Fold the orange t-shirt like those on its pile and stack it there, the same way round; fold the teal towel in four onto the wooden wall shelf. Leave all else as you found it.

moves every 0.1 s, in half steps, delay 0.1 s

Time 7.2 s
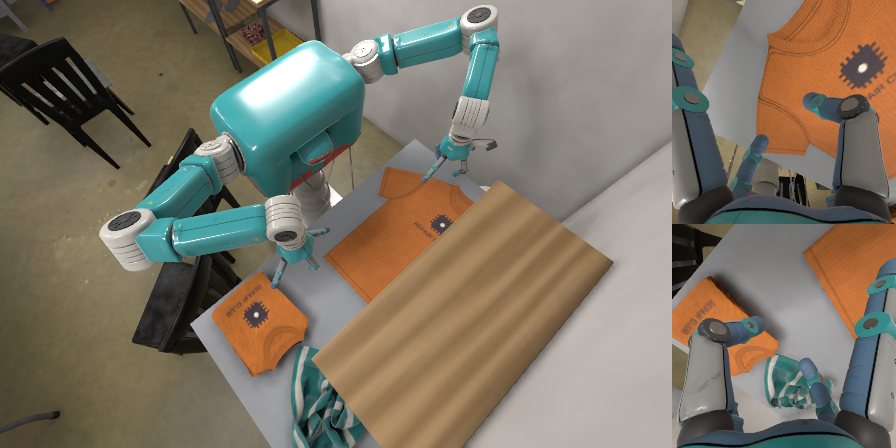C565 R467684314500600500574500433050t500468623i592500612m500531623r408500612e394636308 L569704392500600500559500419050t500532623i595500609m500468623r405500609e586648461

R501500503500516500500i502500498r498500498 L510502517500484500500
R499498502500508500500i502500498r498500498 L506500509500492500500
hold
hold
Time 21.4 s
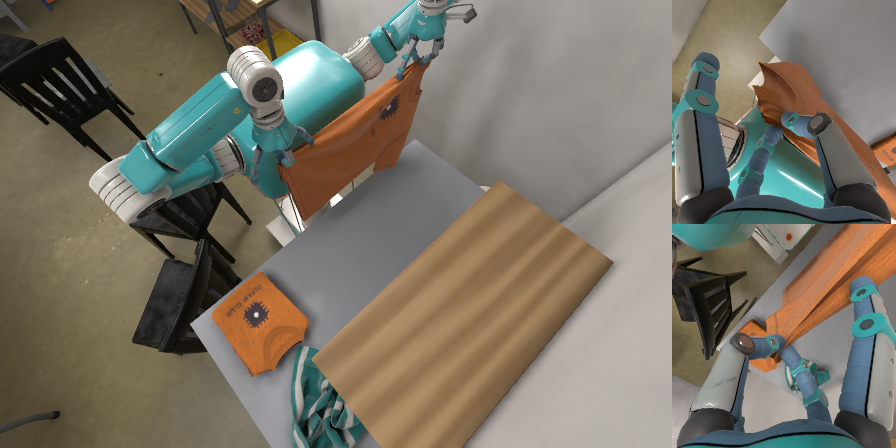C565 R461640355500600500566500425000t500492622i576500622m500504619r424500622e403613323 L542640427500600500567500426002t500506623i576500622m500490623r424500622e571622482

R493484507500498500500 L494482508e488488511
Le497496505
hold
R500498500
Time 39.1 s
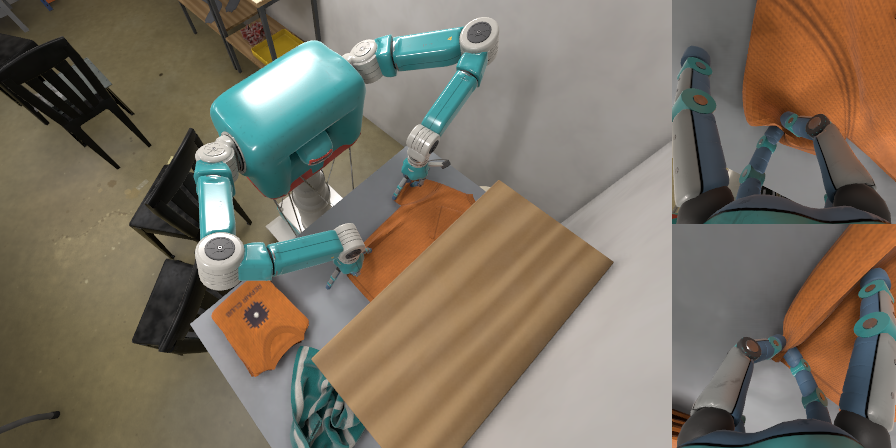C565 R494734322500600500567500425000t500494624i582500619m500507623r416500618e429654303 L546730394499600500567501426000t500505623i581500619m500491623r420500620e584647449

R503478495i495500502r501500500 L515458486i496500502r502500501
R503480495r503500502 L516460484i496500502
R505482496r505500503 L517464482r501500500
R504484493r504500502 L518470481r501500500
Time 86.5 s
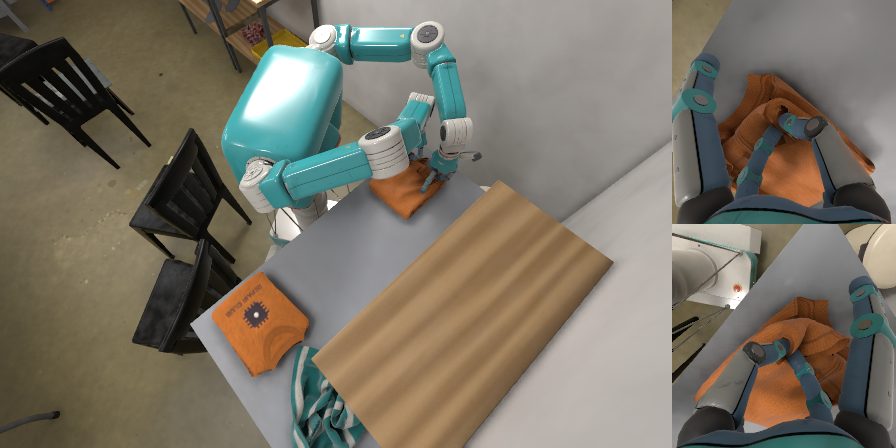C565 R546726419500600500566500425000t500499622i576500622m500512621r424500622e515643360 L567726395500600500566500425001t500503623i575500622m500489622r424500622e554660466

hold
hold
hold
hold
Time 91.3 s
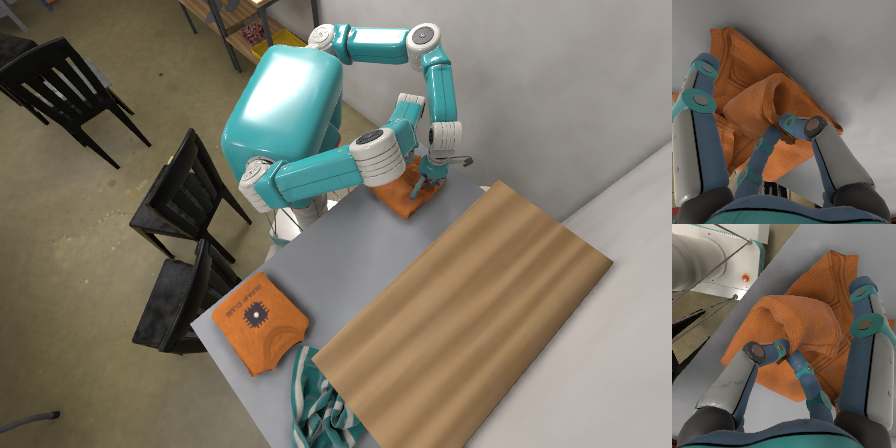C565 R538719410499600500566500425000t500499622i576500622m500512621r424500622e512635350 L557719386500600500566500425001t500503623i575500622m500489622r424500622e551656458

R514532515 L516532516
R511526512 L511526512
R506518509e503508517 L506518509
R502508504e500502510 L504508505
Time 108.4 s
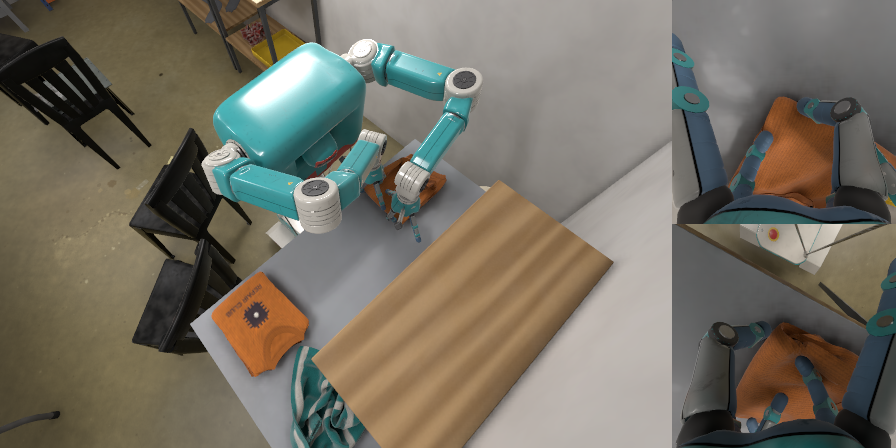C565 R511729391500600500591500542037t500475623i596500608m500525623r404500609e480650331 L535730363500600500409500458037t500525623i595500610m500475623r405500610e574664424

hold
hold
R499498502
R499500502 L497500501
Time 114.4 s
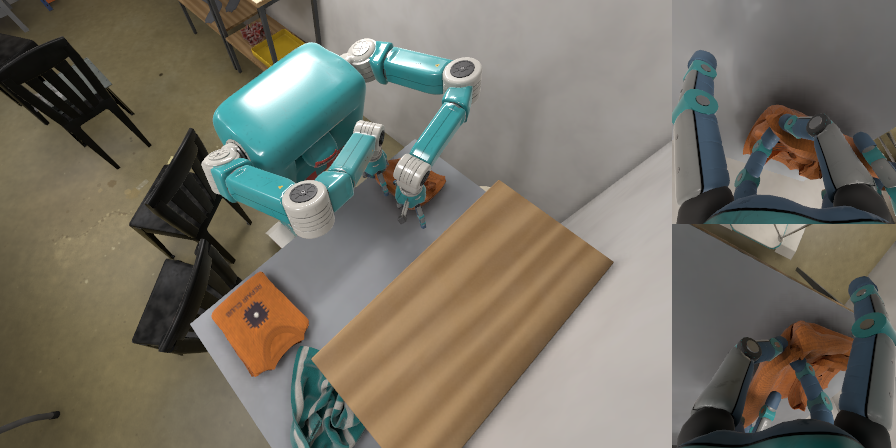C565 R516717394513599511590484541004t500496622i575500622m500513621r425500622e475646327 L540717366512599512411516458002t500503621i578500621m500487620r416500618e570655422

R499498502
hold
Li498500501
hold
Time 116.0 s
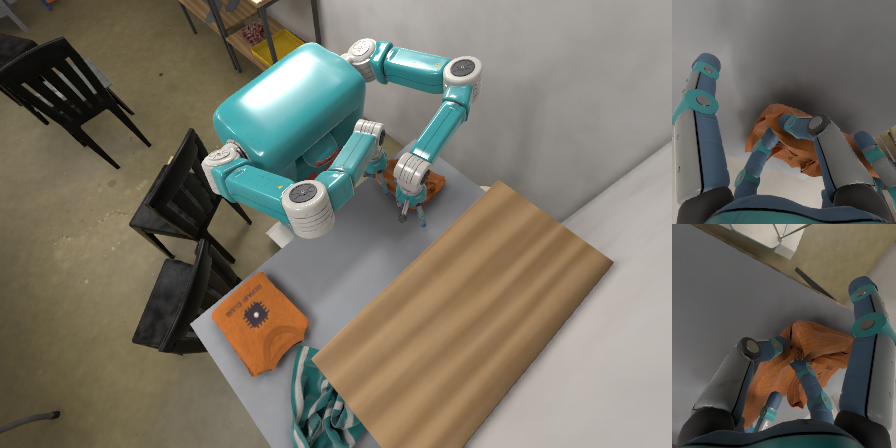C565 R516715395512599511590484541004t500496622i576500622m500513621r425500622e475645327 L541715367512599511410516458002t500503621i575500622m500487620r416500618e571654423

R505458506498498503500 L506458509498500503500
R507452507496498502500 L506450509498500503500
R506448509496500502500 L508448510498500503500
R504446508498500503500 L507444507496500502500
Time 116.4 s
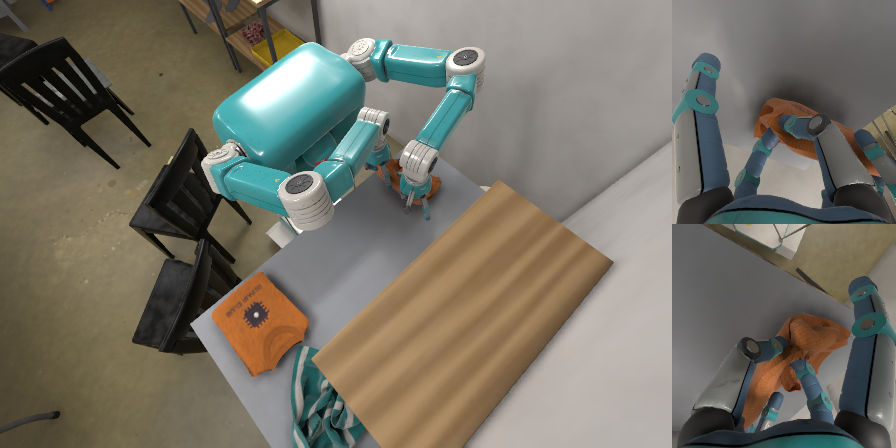C565 R518705396510599509590487542004t500496622i576500622m500512621r425500622e475640330 L542705369510599510410513458002t500503621i575500622m500487620r416500618e572650427

R503444507497500505500 L504444505495500504500
R502446504 L502446504497500505500
R502446504496500502500 L502446504498500503500
R501446503495500504500 L501444503498500503500
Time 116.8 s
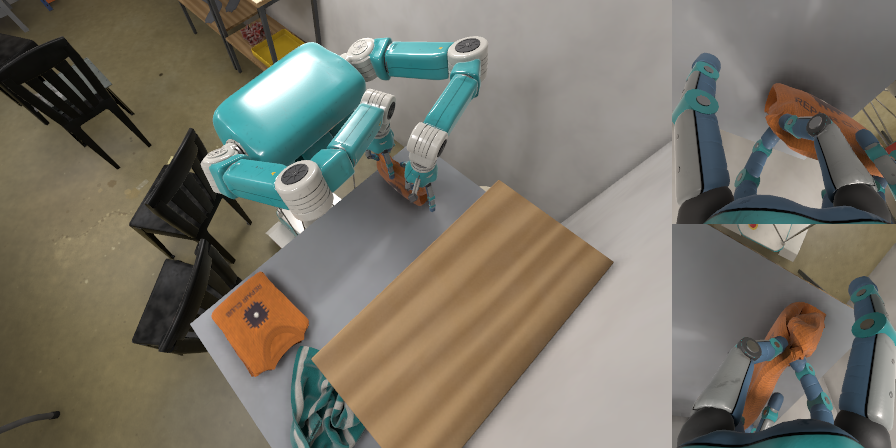C565 R518696397508599508590490542004t500496622i576500622m500512621r425500622e474636333 L543696369507599507410510458002t500503621i575500622m500487620r416500618e573646430

R499444502 L499444502498498503500
R497444501498498503500e491474513 L500444500495498504500
R495444497498498503500e489472512 L500446500496498502500
R493446496497496505500 L498446499496496502500
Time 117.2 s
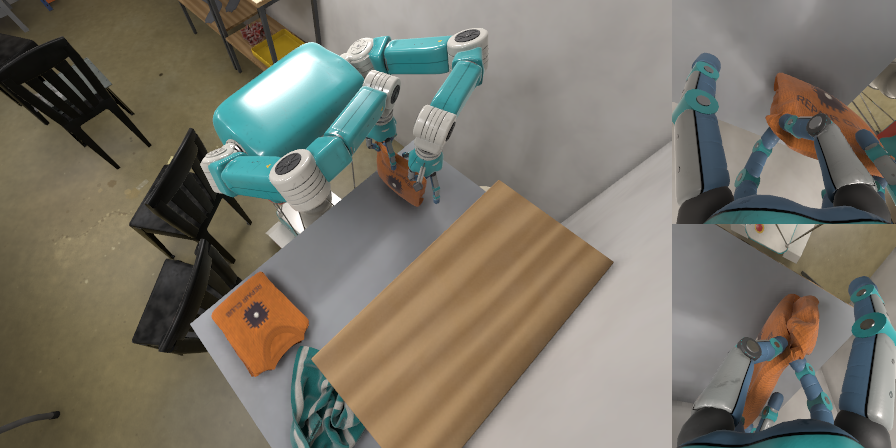C565 R518684396505600505590493544004t500496622i576500622m500512621r425500622e473631335 L543684369505600505410506457002t500503621i575500622m500487620r416500618e572642431

R492446494495494504500 L498446499498494503500
R491448492496492502500 L498446499498492503500
R491448492496492502500 L497446498495492504500e487472505
R488448489497490505500 L497448498496490502500e483464508
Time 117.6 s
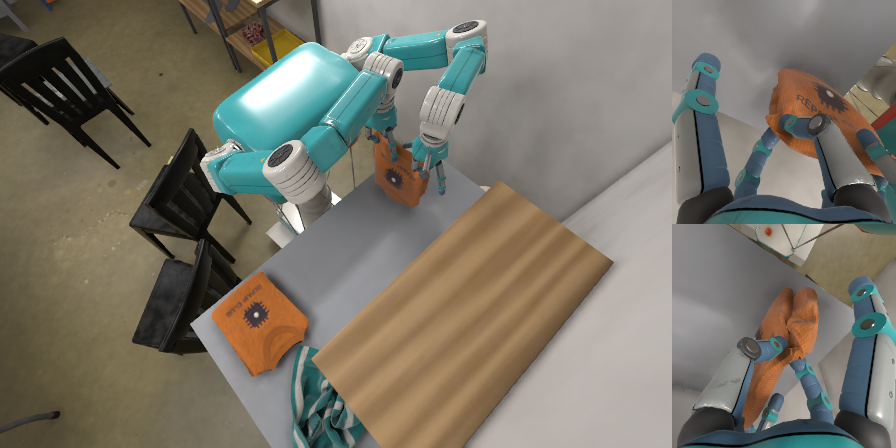C565 R517673394503600503588496548004t500495622i576500622m500512621r425500622e471627337 L543673369502600503412503453002t500503621i575500622m500487620r416500618e570637432

R486448485497488505500 L497450498498488503500e480462508
R482454480498484503500 L498454496498484503500e482468505
R481464475497480501500 L496462495497478501500
R479476471498476499500 L495476497498474499500
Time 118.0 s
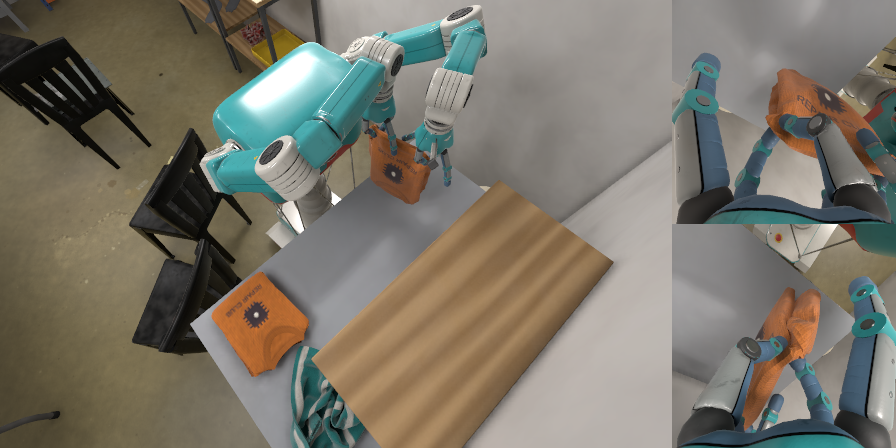C565 R513663390500600500581500558004t500495622i576500622m500512621r425500622e467623336 L543663367500600500419500442002t500503621i575500622m500487620r416500618e565628433

R475486469500474500500 L495486497500474500500
R475490466499472502500 L495490497500474500500
R477492470499474502500 L494492498500474500500
R487494484500484500500 L494494501500484500500
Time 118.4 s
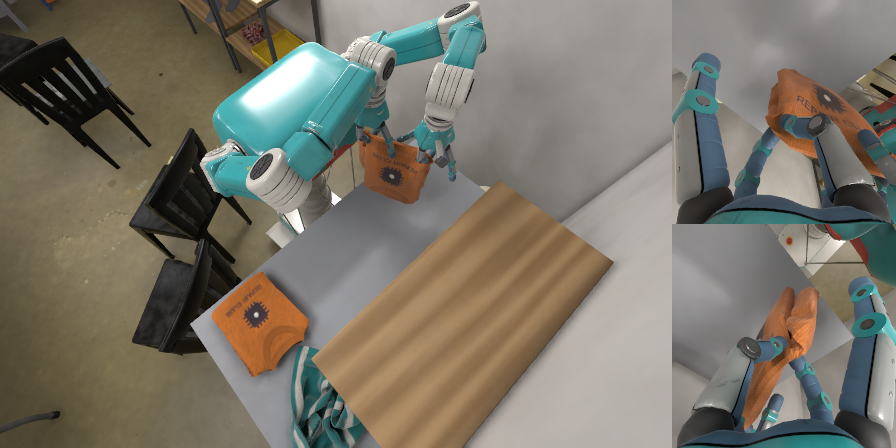C565 R509661383500600500570500572003t500495622i576500622m500512621r425500622e464624331 L542661366500600500430500429002t500503621i575500622m500488620r416500618e564627433

R493496496
hold
R499498502
hold
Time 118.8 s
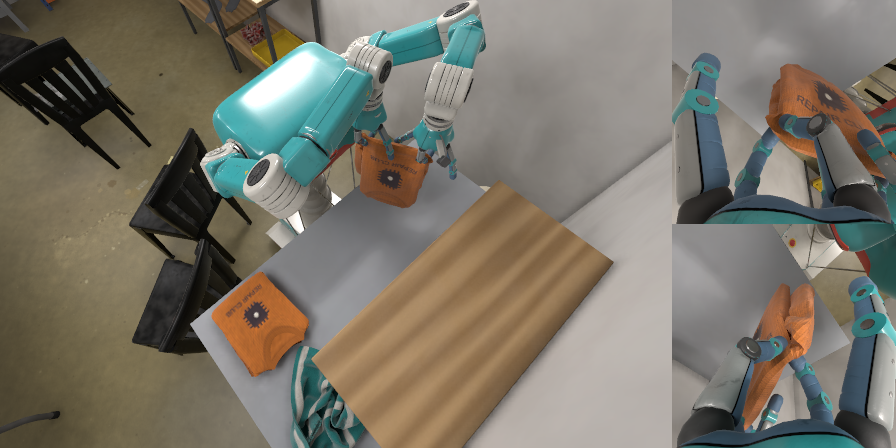C565 R508661382500600500567500575003t500495622i576500622m500512621r425500622e463625328 L542661367500600500433500426002t500503621i575500622m500488620r416500618e563626433

hold
R491496489500488500500 L496496502500488500500
R484494474500476500500e484506477 L494494501500476500500
R481494468500472500500e479506474 L492492502500472500500
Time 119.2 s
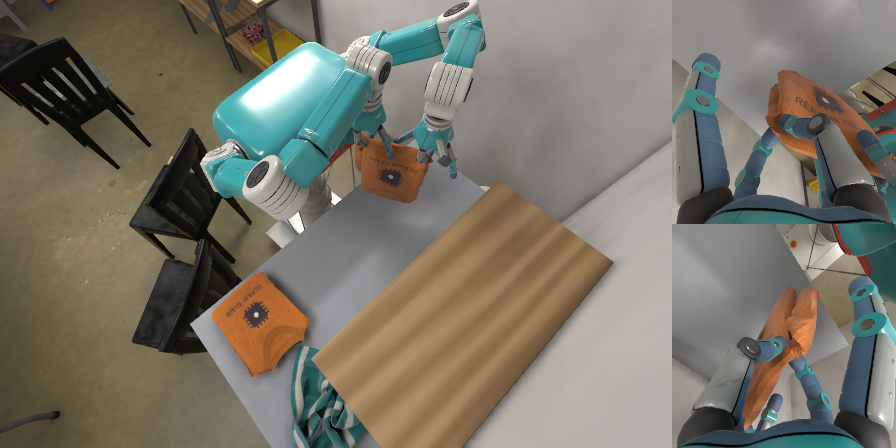C565 R507661380500600500562500578003t500495622i576500622m500512621r425500622e463625327 L541661367500600500438500422002t500503621i575500622m500488620r416500618e563626433

R483494469500472500500e475500476 L491494503500472500500
R483494472500472500500e471494478 L491494506499472502500
R483494472500474500500e474498478 L489494505499474502500
R483496472500474500500e481506478 L489494505500474500500
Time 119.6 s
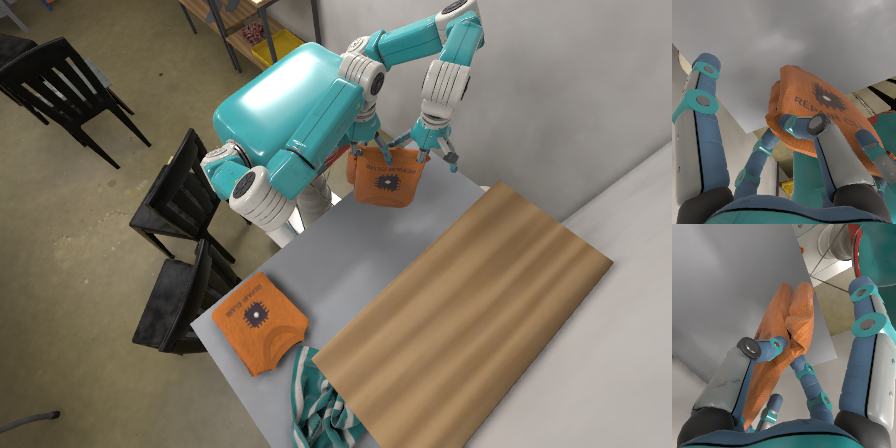C565 R504660373500600500545500589003t500495622i576500622m500512621r425500622e457625322 L540660367500600500455500411002t500503621i575500622m500488620r416500618e562625434

R486496471499472502500e479502481 L491496506500472500500
R489496473499472502500e476496486 L490496508500472500500
R490496476500472500500e478500485 L489496509500472500500
R491496474500472500500e485506483 L489496509500472500500
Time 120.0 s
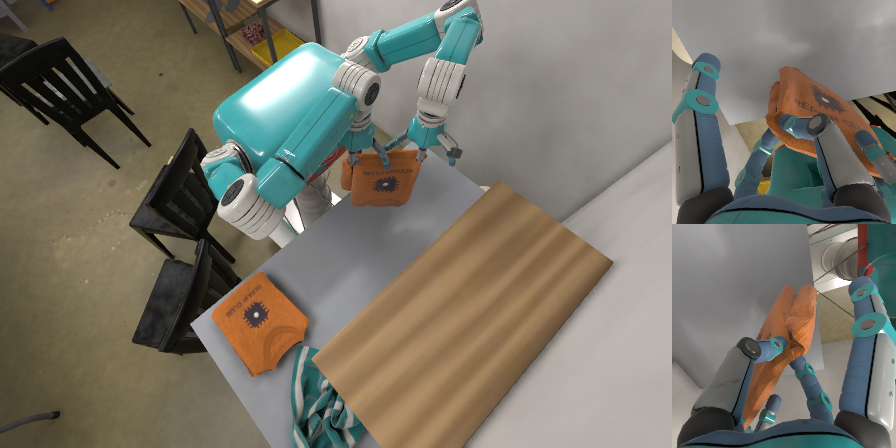C565 R501660367500600500526500597003t500495622i576500622m500512621r425500622e453625318 L538660368500600500474500404001t500503621i575500622m500488620r416500618e562623435

R492496476500474500500e483502486 L489496509500474500500
R494496477500474500500e481496489 L489496512500474500500
R495498479500472500500e485502490 L488498514500472500500
R497496479500472500500e491506489 L487496513500472500500
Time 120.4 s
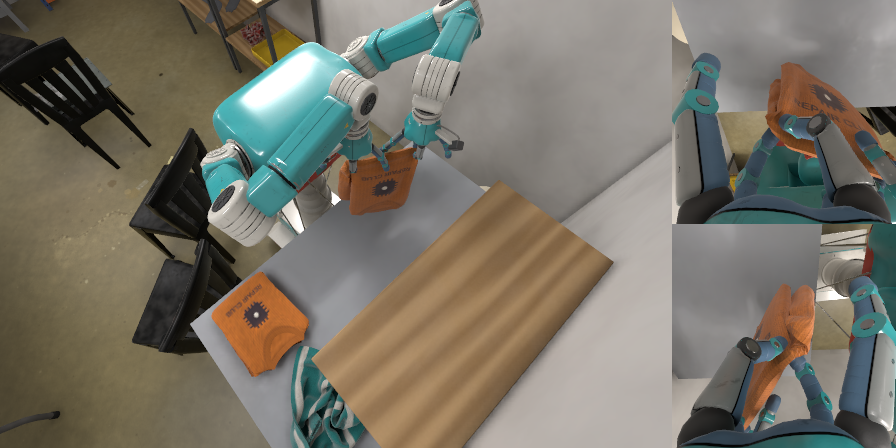C565 R500660361500600500503500600003t500495622i576500622m500512621r425500622e448626315 L536659371500600500496500400001t500503621i575500622m500488620r416500618e561621437

R497498479500472500500e488502492 L487498513500472500500
R499496480500474500500e485496494 L487496513500472500500
R499498480500474500500e489500495 L484496513500474500500
R501496481500472500500e496506492 L485496512500474500500
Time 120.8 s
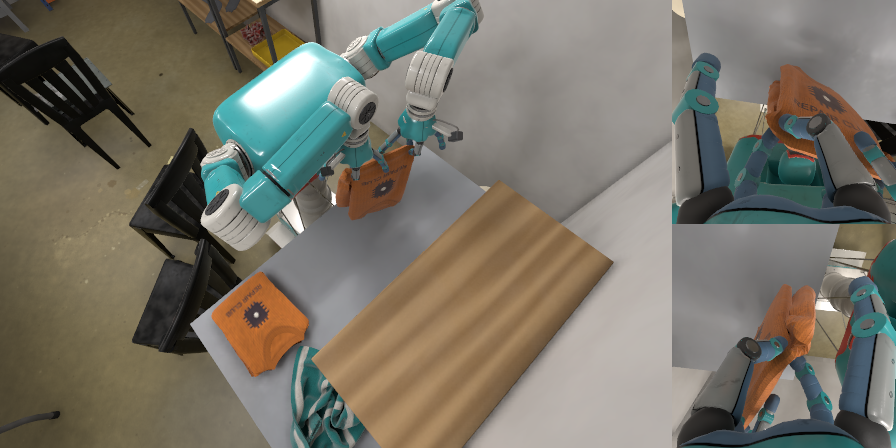C565 R500660357500600500486500599003t500495622i576500622m500512621r425500622e446626314 L533660373500600500514500401001t500503621i575500622m500488620r416500618e560619439

R504498481500472500500e493502496 L485498512500472500500
R505498482500472500500e491494499 L485498512500472500500
R505496486500472500500e494498498 L484496513500474500500
R505496486500474500500 L485496512500476500500
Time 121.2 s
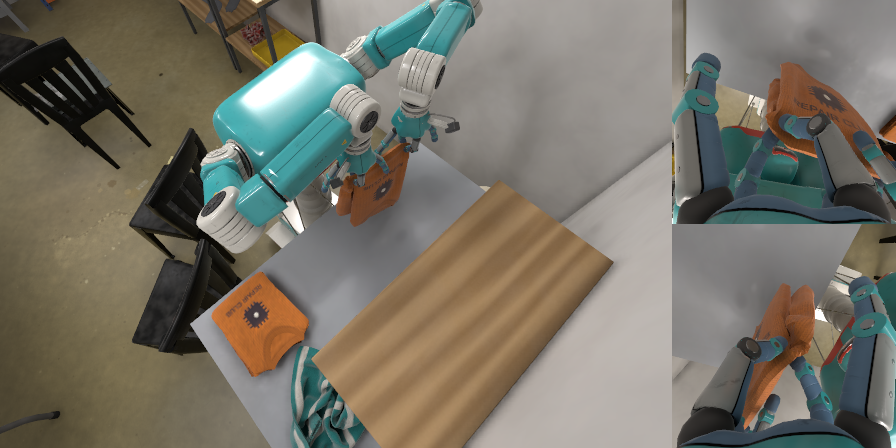C565 R501660353500600500466500594003t500495622i576500622m500512621r425500622e444626313 L530660375500600500534500406001t500503621i575500622m500488620r416500618e559617441

R506498487500478500500 L486498510500476500500
R506498492500482500500 L490498508499480502500
R503496495500486500500e499496502 L493496507501486503500
R501496498500492500500 L494496505
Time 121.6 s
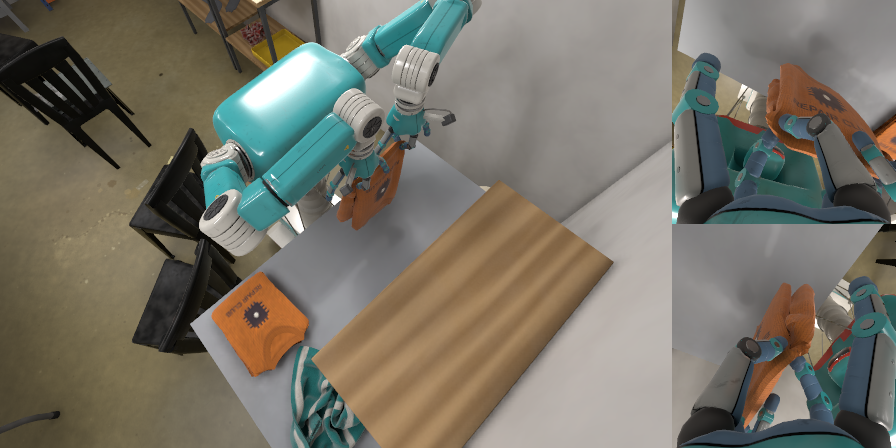C565 R502660350500600500452500588003t500496622i576500622m500512621r425500622e445628312 L528660377500600500548500412001t500503621i575500622m500488620r416500618e558615442

hold
hold
hold
hold
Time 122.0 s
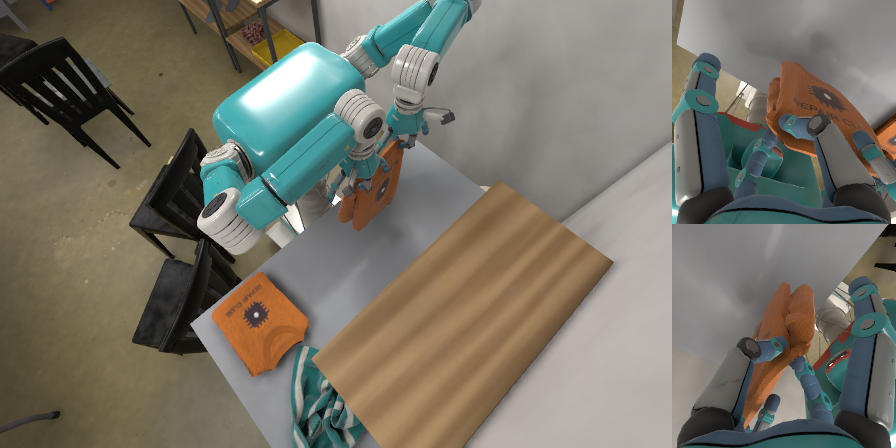C565 R502660350500600500450500586003t500495622i576500622m500512621r425500622e444627312 L527660377499600500550501413001t500503621i575500622m500488620r416500618e558615443

hold
hold
hold
B500500499
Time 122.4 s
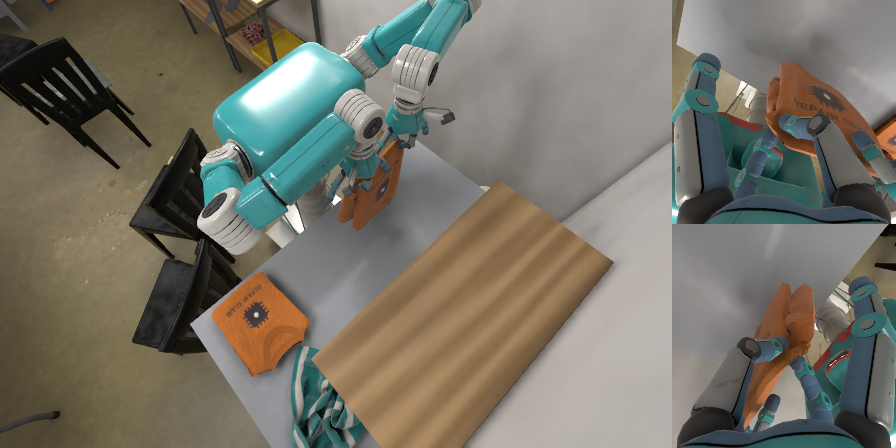C565 R502660350500600500450500587003t500495622i576500622m500512621r425500622e444627312 L527660377499600500550501413001t500503621i575500622m500488620r416500618e558615443

B500500495
B500500488
B500500480
B500499472
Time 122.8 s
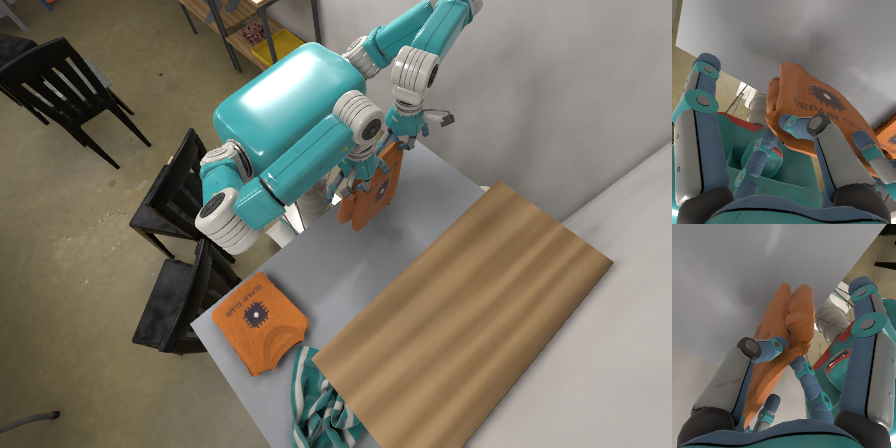C565 R500660349500600500452500588003t500495622i576500622m500512621r425500622e441627313 L526660375499600500547501412001t500503621i575500622m500488620r416500618e559615440

L497496501 B500498466
R498498499 B500497460
B500496454
B500494448
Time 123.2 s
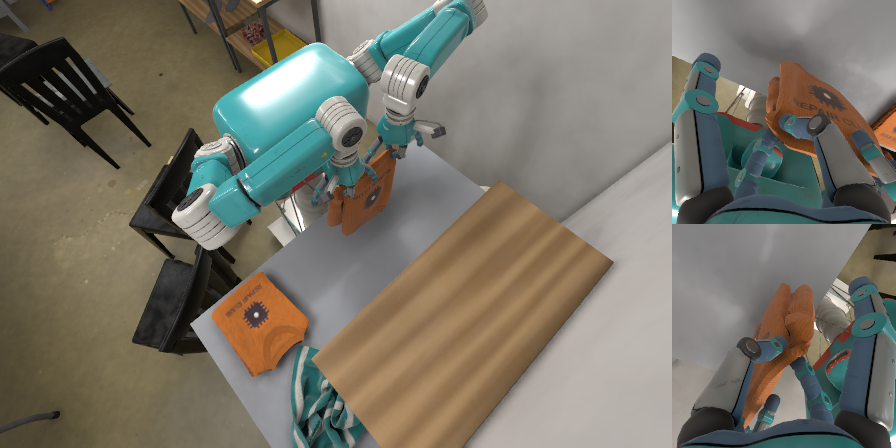C565 R492660345500600500463500593003t500495622i576500622m500512621r425500622e429627315 L520659368499600500537501407001t500503621i575500622m500488620r416500618e560615428

B500493442
L498498499498500499500 B500491437
R497498501 B500489433
B500487429
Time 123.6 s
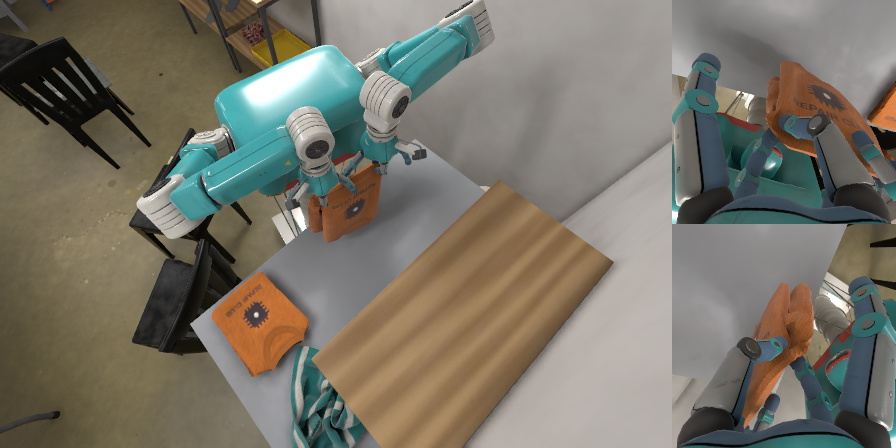C565 R477660340500600500481500598003t500495622i576500622m500512621r425500622e410627323 L510660357500600500519500402001t500503621i575500622m500488620r416500618e560615409

B501484426
B502482422
B502479421
B503477420
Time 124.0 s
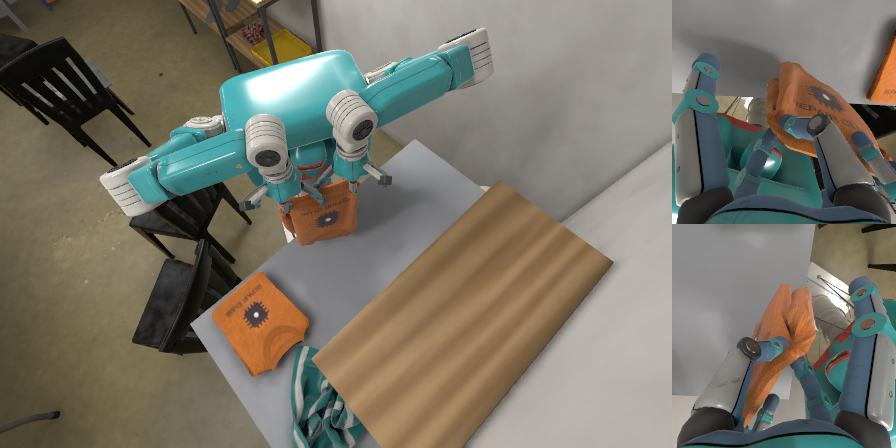C565 R458660338500600500503500600003t500496622i576500622m500511620r425500622e389627336 L494660347500600500496500400001t500503621i575500622m500488619r416500618e555615386

R500496500 B504474418
R497498498 B505471422
L498498499 B505469429
B504466435
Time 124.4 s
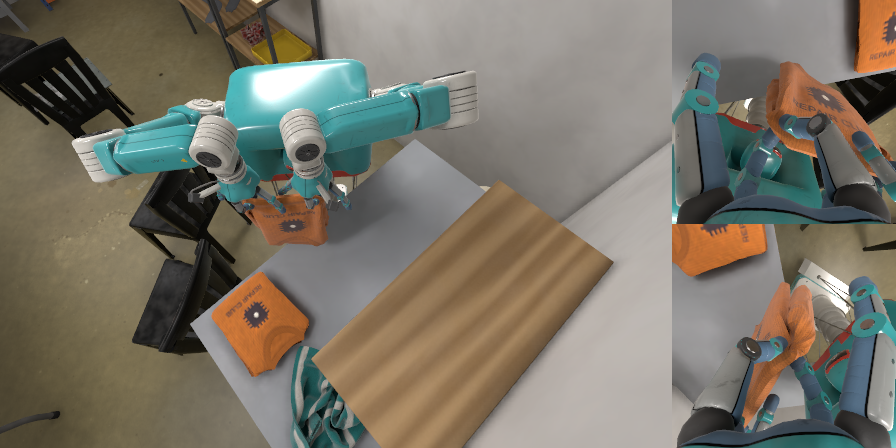C565 R437660339500600500528500596002t500496622i576500622m500511620r425500622e373627352 L475660339500600500471500404001t500503621i575500622m500489619r416500618e545615366

B503463439
Lm500531475 B503460436
B503458438
B503455446
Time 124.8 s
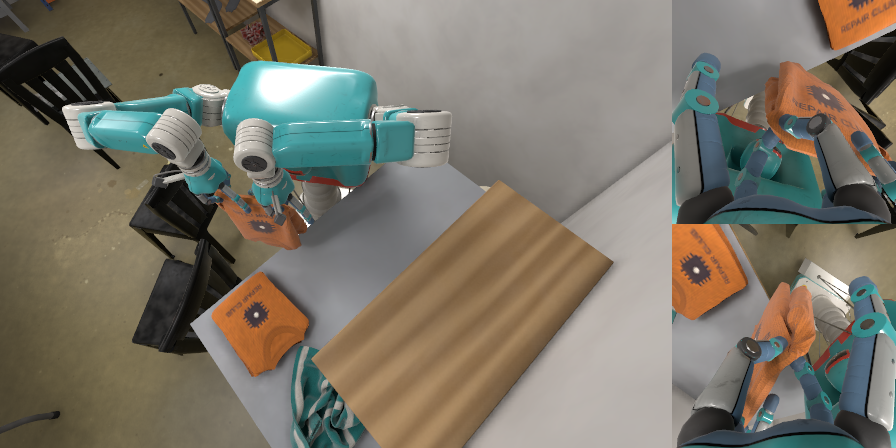C565 R419660344500600500550500587002t500496622i576500622m500511620r425500622e359627372 L455659336500600500450500414001t500503621i575500622m500489619r416500618e530615344

B502453452
B502450458
B501448461
B501446466
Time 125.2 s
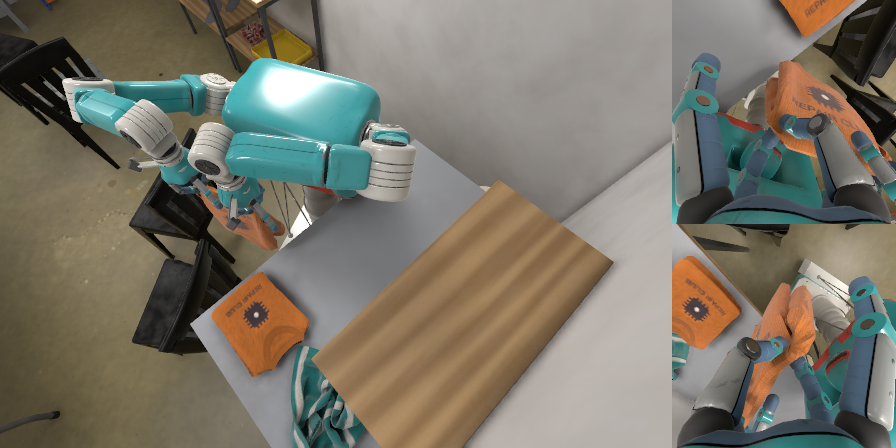C565 R405660351500600500566500575002t500496622i576500622m500511620r425500622e351627391 L438659335500600500434500425001t500503621i575500622m500489619r416500618e512615329

B500444473
B499442481
B499440486
B498439487
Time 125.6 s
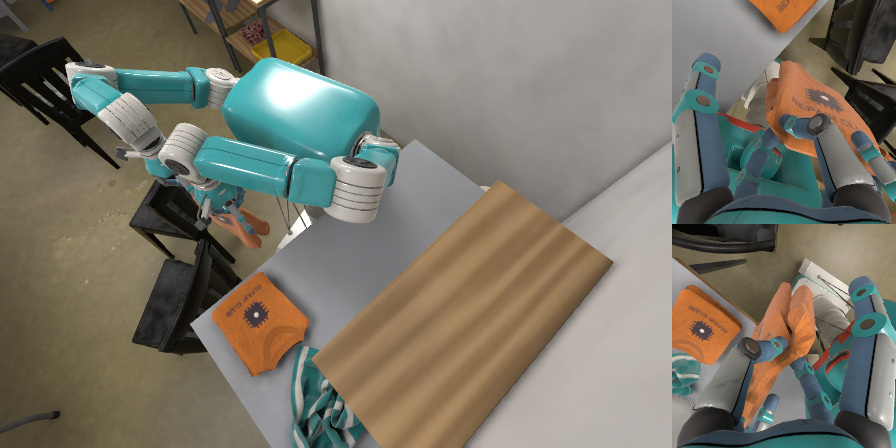C565 R396660355500600500575499567002t500496622i576500622m500511620r425500622e348627404 L428660336500600500425500434001t500503621i575500622m500489619r416500618e499615320

B498437496
B497437502
R504496501 B497436503
L504496505 B504437503
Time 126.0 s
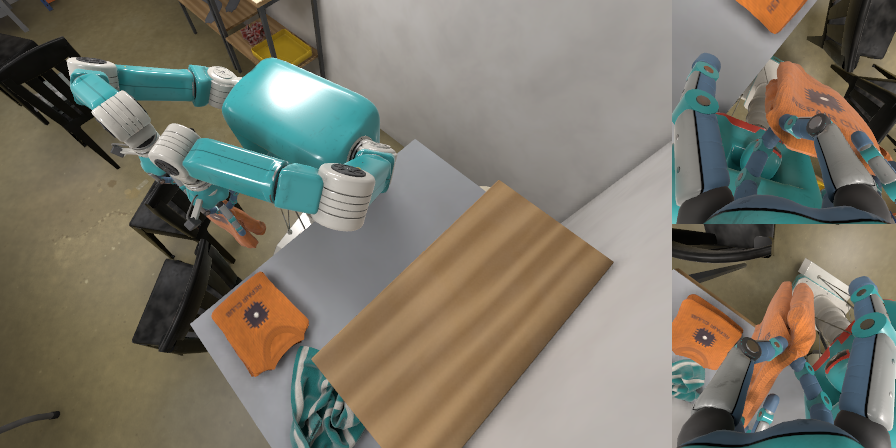C565 R394660357500600500577500564002t500496622i576500622m500511620r425500622e347627408 L425660336500600500423500437001t500503621i575500622m500488619r416500618e494614317

B518437503
B533437515
B543439520
B547440521
